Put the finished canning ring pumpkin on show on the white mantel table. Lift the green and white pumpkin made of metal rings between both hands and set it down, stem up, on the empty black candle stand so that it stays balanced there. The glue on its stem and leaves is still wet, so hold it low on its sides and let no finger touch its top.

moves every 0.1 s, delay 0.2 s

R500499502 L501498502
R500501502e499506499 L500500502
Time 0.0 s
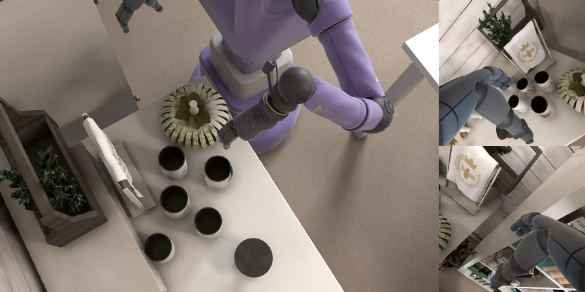C573 R452762412500600499414499448083t517489604i526592607m507592607e428723487 L516753333500600500586500551083t517511604i526408607m507408607e593756346

R501506502e498519497 L500506501e498508499
R501513501e497530495 L500513501e496518499
R500518501e496536494 L500518502e494524499
R500523501e496539494 L500522502e494529500
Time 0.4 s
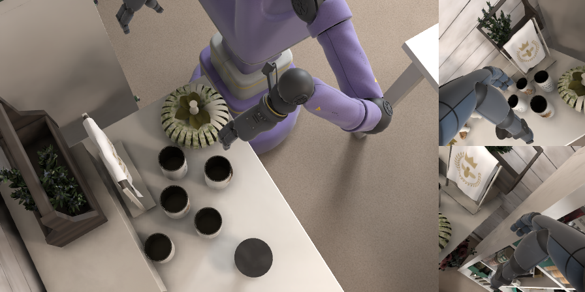C573 R452764412500600499414499449083t517489604i526592607m507592607e427726486 L516754333500600500586500551083t517511604i526408607m507408607e593758346

R500522502e497535495 L501521502e495526499
R500519502e497532495 L501520501e496524499
R501519502e497532495 L501519502e496523498
R501521501e497533494 L500520502e495524498
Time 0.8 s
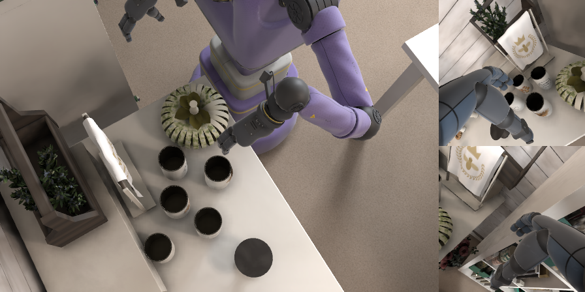C573 R451775412500600499414499448083t517489604i526592607m507592607e426742484 L516765333500600500586500551083t517511604i526408607m507408607e591770346

R500522501e497534494 L500522502e495526498
R500521501e497533494 L500521501e495525498
R501521502e497533494 L501520501e494525498
R501520502e497532494 L501520502e494525498
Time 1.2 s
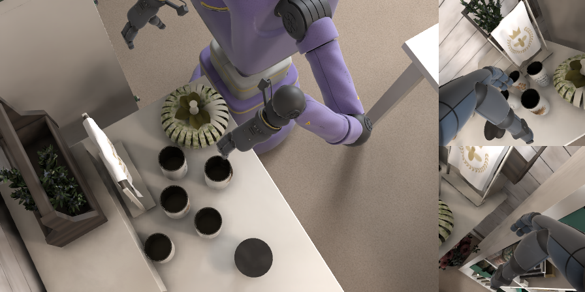C573 R451785412500600499414499449083t517489604i526592607m507592607e425757482 L516775333500600500586500551083t517511604i526408607m507408607e589782345

R501520502e497530494 L501520502e494525498
R501521502e496526495 L501521502e494526498
R501519502e495520496 L501519502e494524498
R501514502e496515496 L501514502e495519496
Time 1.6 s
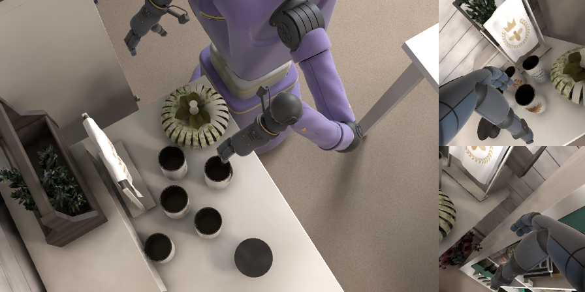C573 R451794412500600499414499448083t517489604i526592607m507592607e423771479 L516784333500600500586500551083t517511604i526408607m507408607e587794344

R501507502e497509497 L501507502e496512496
L502501502
L502498502
hold
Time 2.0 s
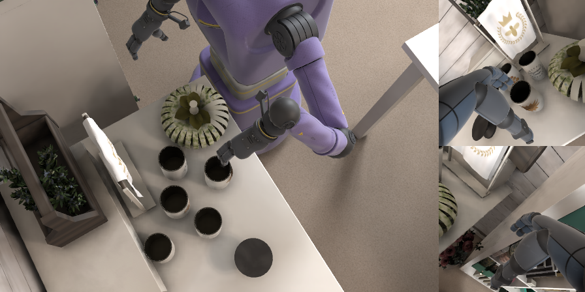C573 R451800412500600499414499449083t517489604i526592607m507592607e422777477 L516790333500600500586500551083t517511604i526408607m507408607e584803343

hold
R500500501
Lt500501500i500499500m500499500
Lt500505498i500495498m500495498
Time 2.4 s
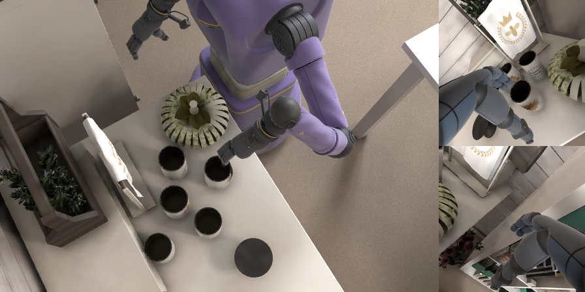C573 R452800412500600499414499449083t517489604i526592607m507592607e422777477 L517790333500600500586500551083t517511604i526408607m507408607e584803343

Lt498512494i500488493m500489494
Lt500516489i500486490m500483488
Lt500515488i500486489m500487490
Lt501510491i500489491m500491493
Lt500505495m500494495
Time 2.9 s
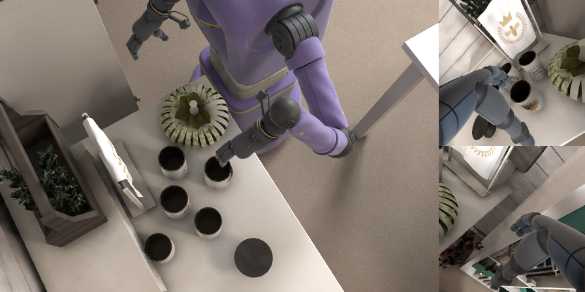C573 R452800412500600500414499449083t517489604i526592607m507592607e422777477 L517790333500600500586500551083t516521599i526398601m507398601e584803343

Lt500502498m500496497
Lt500501499
R501499501 L500499502500499500500t500497504i500509507m500509507
R503499500e501496499 L498500501500495500500t500489509i500512509m500512509e505494500
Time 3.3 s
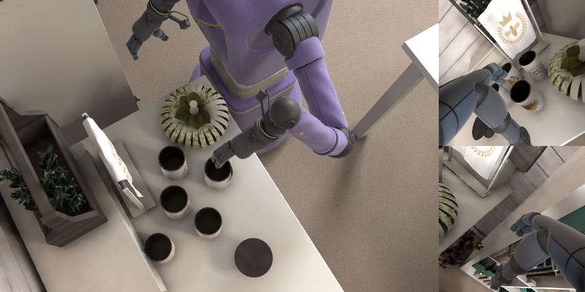C573 R452800412500600500414499449083t517489604i526592607m507592607e422777477 L517790333500600500586500551083t517531591i526388593m507388593e584803343

R504499498e501493498 L496500499500490500500i500512509m500512509
R505499497e502491497 L495501498499486500500t500491506i500505504m500505504
R506499496e503492496 L493502498499484500500m500501501
R506498496e504490496 L493502498500482500500t500500499i500506502m500503501
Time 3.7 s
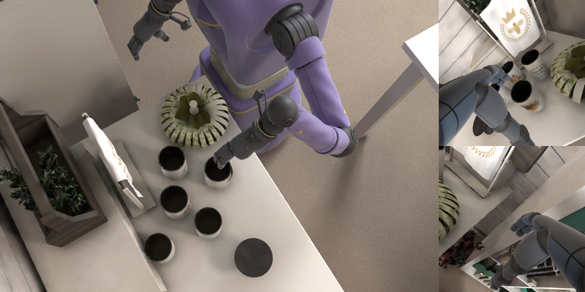C573 R453800411500600499414499448083t517489604i526592607m507592607e422776476 L516790332500600501581499558083t517523597i526398600m507398600e586800343

R507499496e504490496 L493502497500482500500t500504497i500502501m500502501
R507499496e504492495 L493502497500482500500t501500500
R507499496e504493495 L493502497500482501500t500496502i500503501m500501500
R506499497e504492496 L492502497499482501500t500501500i500499500m500499500
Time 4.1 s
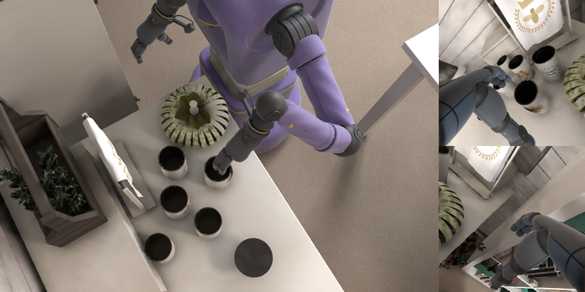C573 R455800409499600500414499449083t517489604i526592607m507592607e424771475 L512792330501600500564499577083t517520599i526402603m507402603e587793342

R506499497e504490497 L493502498499482500500t500498501i500499500m500499500
R505499497e504490497 L493502498500481500500t500495502i500505502m500502501
R504498498e503491498 L493502498500482501500t500498501i500499500m500499500
R504499498e503493498 L493501497500483501500i500499500m500499500
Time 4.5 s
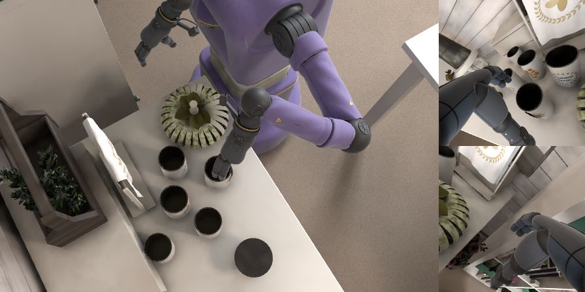C573 R458800407500600500414499448083t517489604i526592607m507592607e426767473 L509793329500600500543500590083t517519600i526402603m507402603e588778341

R505499498e504493497 L493501497500483501500t500502499i500498499m500498499
R505499498e504490498 L493501498500485500500
R504499499e503491499 L495501499500488500500
R503498499e504492498 L496500500500491501500
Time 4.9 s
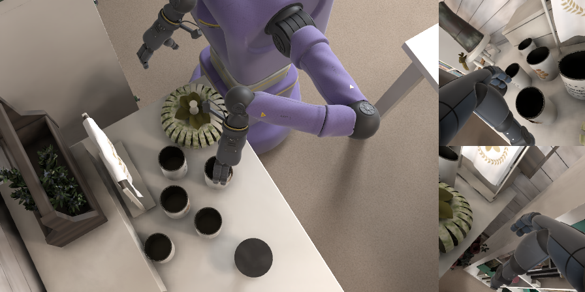C573 R460800405500600499414499448083t517489604i526592607m507592607e427764472 L506795326500600500514500599083t517517601i526401603m507401603e585756343

R503498499e503493499 L497500500500493501500
hold
L500498502499499500500
R500499502
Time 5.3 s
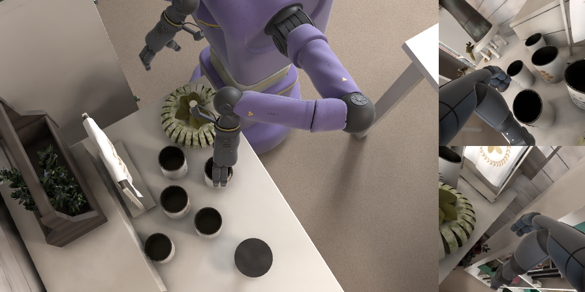C573 R461800404500600500414499448083t517489604i526592607m507592607e429760471 L504796325500600500499500600083t517518600i526401603m507401603e580748344

hold
hold
hold
R501498502 L502498502
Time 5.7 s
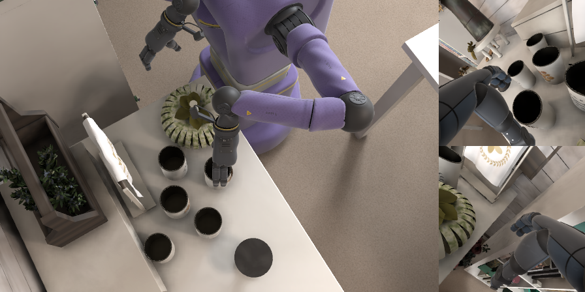C573 R461800404500600499414499448083t517489604i526592607m507592607e429759471 L503796326500600500498500600083t517518600i526401603m507401603e579748344

R501498503 L502497502
L502497502
R500498502
hold
hold
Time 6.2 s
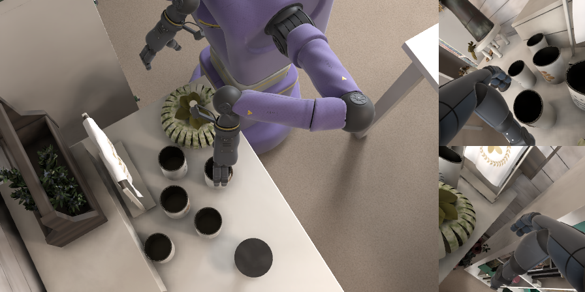C573 R461800404500600499414499448083t517489604i526592607m507592607e429759471 L504796326500600500498500600083t517518600i526401603m507401603e580748344

L500510501
L499522501501500500500
L500526501
L500524501
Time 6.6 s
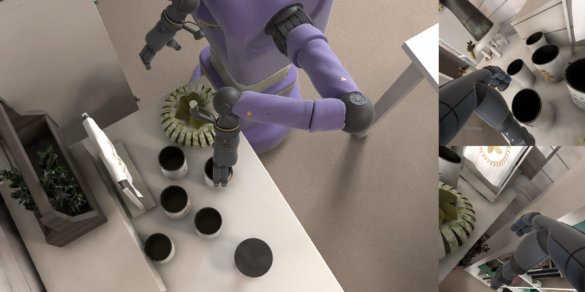C573 R461799404500600499414499448083t517489604i526592607m507592607e429759471 L504799326500600500498500600083t517518600i526401603m507401603e580749343

L500518501
L500513501
L500506501
hold
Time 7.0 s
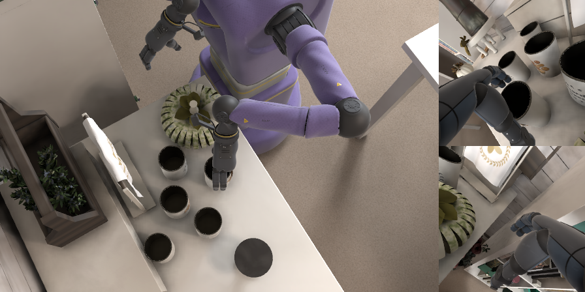C573 R461800404500600499414499448083t517489604i526592607m507592607e429759471 L503809325500600501498499600083t517518600i526401603m507401603e578752342

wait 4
L500498501
hold
hold
hold
Lt500489505i500512504m500512504
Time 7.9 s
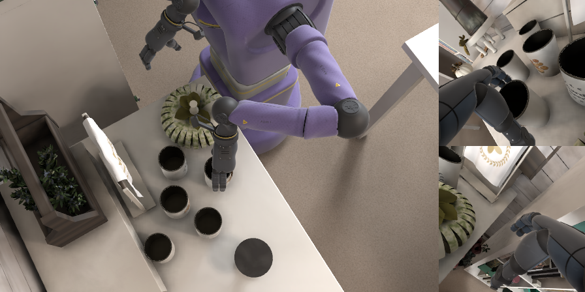C573 R461800404500600499414499448083t517489604i526592607m507592607e429759471 L503810325500600501498499600083t517518600i526401603m507401603e578752341

hold
Li500511503m500511503
Lt500492502i500508501m500508501
Lt500493501
Li500505500m500505500
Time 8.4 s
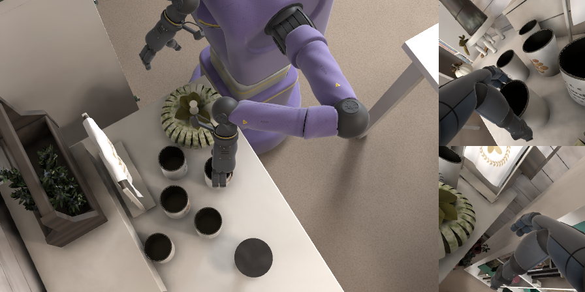C573 R461800404500600499414499448083t517489604i526592607m507592607e429759471 L503810325500600501498499600080t517508605i526413606m507413606e578752341

Lt500495500i500505500m500505500
Lt500498500i500502500m500501500
Lt500494501i500503500m500501500
Lt500490502i500506501m500502501
hold
Lt501489501i500508500m500505500
hold
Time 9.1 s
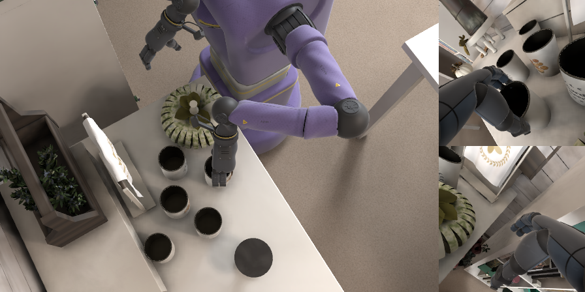C573 R461800404500600499414499448083t517489604i526592607m507592607e429759471 L503810325500600501498499600068t516501606i526417607m507417607e578752341

Li500509500
Li500508500
L499499501
L495498500
L491498499
L487498498
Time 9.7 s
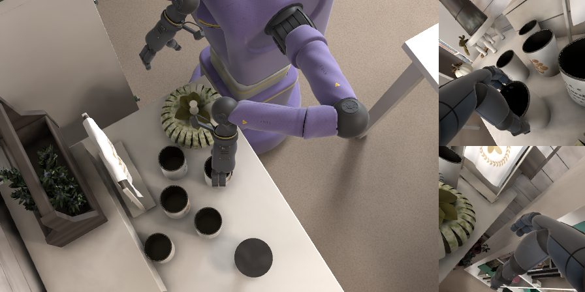C573 R461799404500600499414499448083t517489604i526592607m507592607e429759471 L503810325500600501498499600067t516501606i526418607m507418607e578752341

L486498498
L487498498
L490498499
L493498500
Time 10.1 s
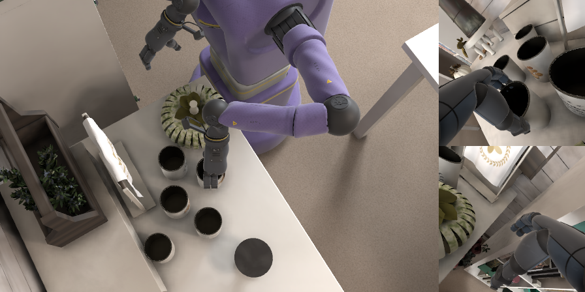C573 R461800404500600499414499448083t517489604i526592607m507592607e429759471 L498810324500600501498499600067t517501606i526418607m507418607e571747341

L496498500
L498498501
hold
hold
